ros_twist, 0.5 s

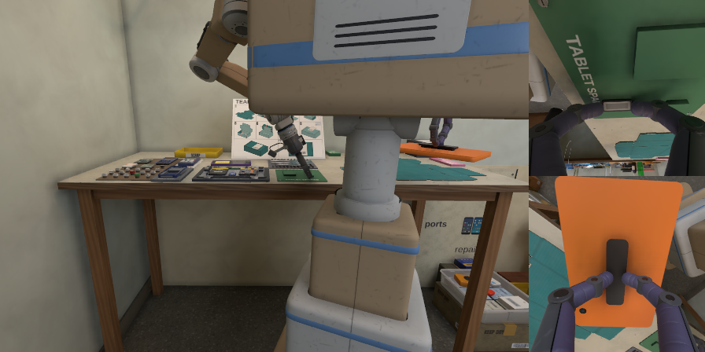R 333 -165 939, 0 0 -100, -87 50 0, 10, tips 0 -13 144, 0 14 145. L 298 188 809, 18 -44 -88, 93 38 0, 30, tips 0 24 130, 0 -23 130. Base. Camera -552 -9 1029, 89 38 -25, 39 -92 1

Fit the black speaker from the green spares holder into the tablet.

right_twist: {linear: {x: 0.000, y: 0.000, z: 0.000}, angular: {x: 0.00, y: 0.00, z: 0.00}}
right_gripper: {position: 0.000}
right_thumb: {thumb_x: 0.000, thumb_y: 0.000, thumb_z: 0.000}
right_index: {index_x: 0.000, index_y: 0.000, index_z: 0.000}
left_twist: {linear: {x: 0.001, y: 0.000, z: 0.011}, angular: {x: 0.00, y: 0.00, z: 0.00}}
left_gripper: {position: 0.014}
left_thumb: {thumb_x: 0.000, thumb_y: -0.006, thumb_z: -0.002}
left_index: {index_x: 0.000, index_y: 0.011, index_z: -0.003}
cmd_vel: {linear: {x: 0.000, y: 0.000}, angular: {z: 0.000}}
